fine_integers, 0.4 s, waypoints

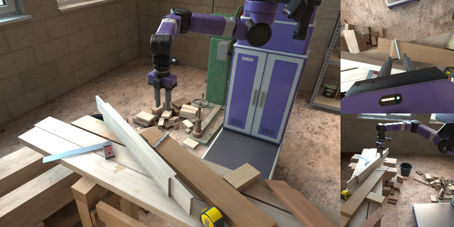R 835 -225 222, -1 0 -100, 0 100 0, 36. Camera 1633 262 781, -73 -41 -54, -50 87 1
83521,-22513,22199,-21,-31331,-51,3620

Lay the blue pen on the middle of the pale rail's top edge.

84157,-22391,12243,-19,-31403,-34,3620
